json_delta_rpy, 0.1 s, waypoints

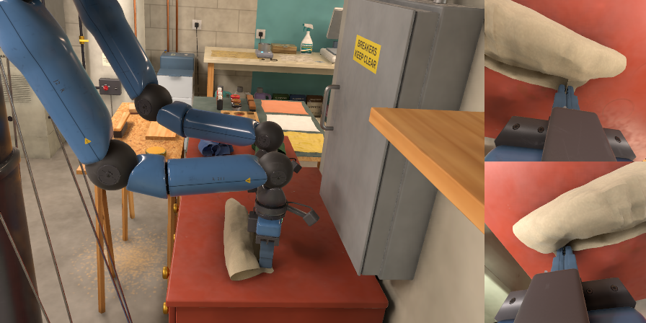R 547 -175 939, 0 0 -100, 18 98 0, 4. L 553 19 940, 0 0 -100, -18 98 0, 4. Base. Camera 417 -979 1530, 7 91 -40, 100 -5 6

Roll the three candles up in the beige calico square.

{"right": {"position": {"x": -3.4, "y": -0.7, "z": 9.3}, "rotation": {"roll": -0.1, "pitch": 0.4, "yaw": 0.1}, "grip": 0.00}, "left": {"position": {"x": -4.1, "y": 0.5, "z": 9.1}, "rotation": {"roll": 0.0, "pitch": 0.3, "yaw": -0.1}, "grip": 0.00}, "base": {"forward": 0.2, "left": -0.3, "turn_left": 0.0}}
